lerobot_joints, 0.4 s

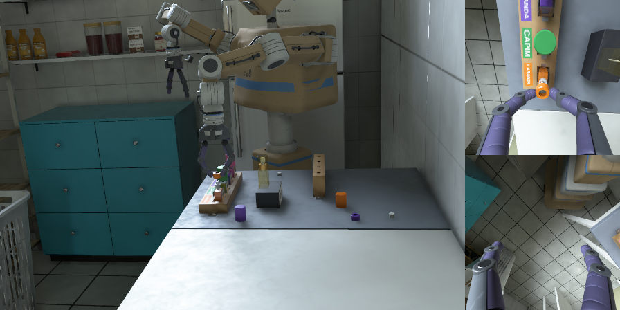R joints 132 42 -104 127 -84 32 83, 308 -269 271, 0 0 -100, 0 100 0, 126, tips 0 -74 146, 0 74 147. L joints 99 17 -121 44 -73 22 78, 533 331 116, 5 4 -100, -76 65 -2, 19, tips 0 18 146, 0 -17 146. Torso joints 529. Base. Camera 1321 1584 581, -54 -80 -27, -81 58 -7
{"right_j1.pos": 131.8, "right_j2.pos": 42.2, "right_j3.pos": -103.9, "right_j4.pos": 126.5, "right_j5.pos": -83.5, "right_j6.pos": 32.3, "right_j7.pos": 82.7, "right_grip.pos": 100, "right_thumb_x.pos": 0.0, "right_thumb_y.pos": -74.4, "right_thumb_z.pos": 146.1, "right_index_x.pos": 0.0, "right_index_y.pos": 73.7, "right_index_z.pos": 146.7, "left_j1.pos": 99.3, "left_j2.pos": 17.4, "left_j3.pos": -120.9, "left_j4.pos": 44.2, "left_j5.pos": -73.3, "left_j6.pos": 22.2, "left_j7.pos": 78.4, "left_grip.pos": 15, "left_thumb_x.pos": 0.0, "left_thumb_y.pos": 18.3, "left_thumb_z.pos": 145.7, "left_index_x.pos": 0.0, "left_index_y.pos": -17.0, "left_index_z.pos": 146.4, "t1.pos": 528.9, "forward.pos": 0.0, "left.pos": 0.0, "turn_left.pos": 0.0}

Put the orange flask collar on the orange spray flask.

{"right_j1.pos": 131.8, "right_j2.pos": 42.2, "right_j3.pos": -104.0, "right_j4.pos": 126.5, "right_j5.pos": -83.5, "right_j6.pos": 32.3, "right_j7.pos": 82.7, "right_grip.pos": 100, "right_thumb_x.pos": 0.0, "right_thumb_y.pos": -74.4, "right_thumb_z.pos": 146.1, "right_index_x.pos": 0.0, "right_index_y.pos": 73.6, "right_index_z.pos": 146.8, "left_j1.pos": 97.2, "left_j2.pos": 18.2, "left_j3.pos": -120.1, "left_j4.pos": 44.4, "left_j5.pos": -71.6, "left_j6.pos": 21.2, "left_j7.pos": 78.6, "left_grip.pos": 3, "left_thumb_x.pos": 0.0, "left_thumb_y.pos": 12.5, "left_thumb_z.pos": 143.6, "left_index_x.pos": 0.0, "left_index_y.pos": -8.7, "left_index_z.pos": 143.4, "t1.pos": 528.9, "forward.pos": 0.0, "left.pos": 0.1, "turn_left.pos": 0.0}
